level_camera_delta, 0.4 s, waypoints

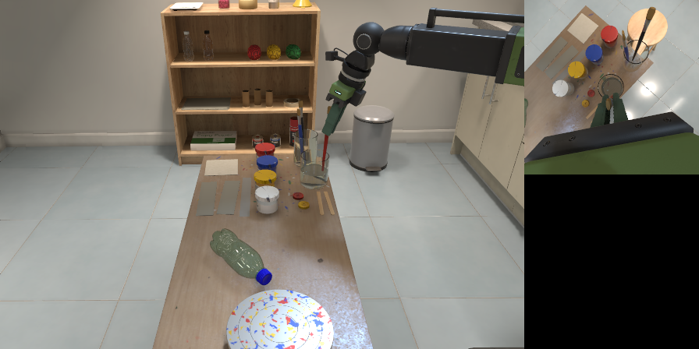R 172 466 1065, -28 95 17, 56 2 83, 9. Camera 644, -1 49 87, 100 1 0

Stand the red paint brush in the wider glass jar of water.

R501546500501500501497
